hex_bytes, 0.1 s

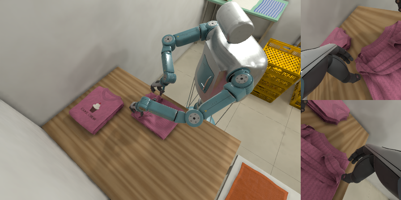R 51 964 718, 10 99 -7, -79 12 61, 48, tips 15 15 124, 21 78 126, 4 78 125. L -87 964 541, 10 99 -8, 79 -12 -61, 48, tips 15 -15 124, 21 -79 125, 4 -79 125. Base. Camera 1864, 0 83 56, 100 0 0

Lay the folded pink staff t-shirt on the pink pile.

8037D47EA7827FC80073E8008008008007F48008007F48008048327EA87E7FE8007347FF7F3800800800800800800800800800800
